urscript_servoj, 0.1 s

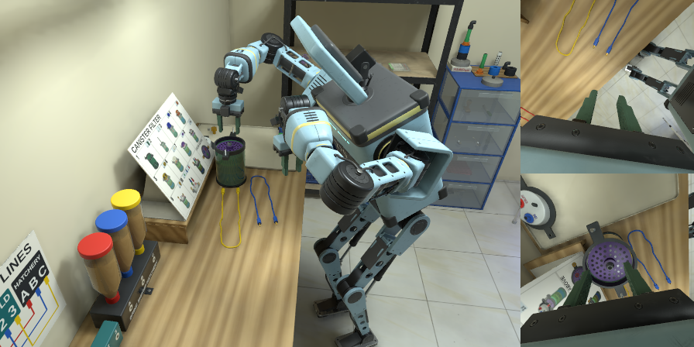R joints -26 127 58 108 -69 84 -11, 471 -292 225, 0 0 -100, -86 52 0, 58. L joints 132 32 -78 121 113 -100 10, 360 103 277, 0 -1 -100, -99 -14 0, 36. Torso joints 417. Base. Camera 740 1054 977, -23 -79 -57, -96 28 0
servoj([-0.4490, 2.2202, 1.0167, 1.8904, -1.1987, 1.4601, -0.1909]) # right
rq_move(122) # right
servoj([2.3125, 0.5620, -1.3661, 2.1095, 1.9782, -1.7375, 0.1808]) # left
rq_move(172) # left
set_torso([0.417])
set_base([0.000, 0.000, 0.0000])

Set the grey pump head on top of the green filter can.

servoj([-0.3847, 2.1187, 0.9881, 1.8988, -1.2071, 1.5241, -0.2583]) # right
rq_move(45) # right
